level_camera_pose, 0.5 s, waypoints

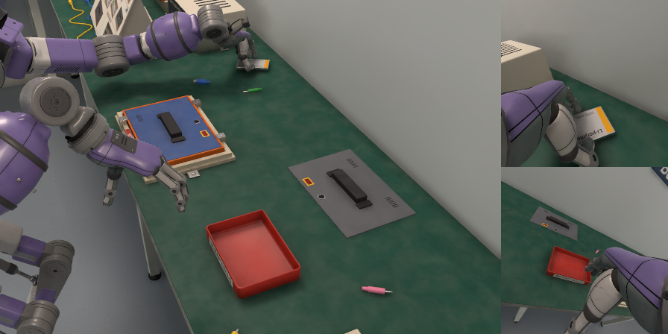R -183 594 702, 0 100 0, 100 0 5, 96, tips 15 -12 123, 21 106 124, 4 106 125, -13 107 122. L -2 759 1485, 42 91 -5, -13 0 -99, 31, tips 16 -15 108, 16 -79 109, 6 -44 69, -10 -41 61. Base. Camera 768, -1 61 80, 100 2 0
R454648426500600500600500505096t500500500i500500500m500500500r500500500 L499690621542591495487500401031t500500500i500500500m500500500r500500500 B500500500

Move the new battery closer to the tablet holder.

L499683621542590495487500401016t500490497i502511497m500500495r500499496
